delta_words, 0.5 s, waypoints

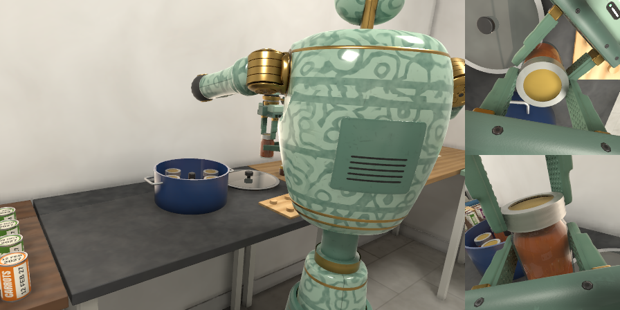R 150 286 1302, -100 1 4, 4 0 100, 57. L 155 240 1302, 0 100 -1, 47 -1 -88, 57. Base. Camera 479, 1 25 97, 100 -6 0

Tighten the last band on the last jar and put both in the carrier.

R right 0 tipaway 0 close 10 L right 0 cw 58 tipleft 1 close 9 B500500500
